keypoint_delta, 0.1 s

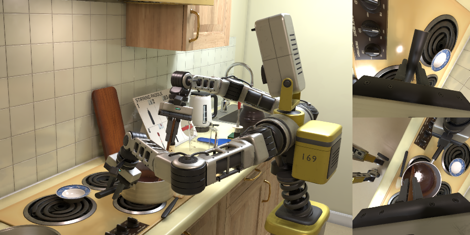R -4 432 1382, -15 96 -25, -96 -21 -19, 9. L -186 581 1246, -37 91 19, -77 -41 48, 23. Base. Camera 673, 1 25 97, 100 -4 0

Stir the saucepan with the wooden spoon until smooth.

R488503497481497496498499499 L500500500504503497495498503 B500500500
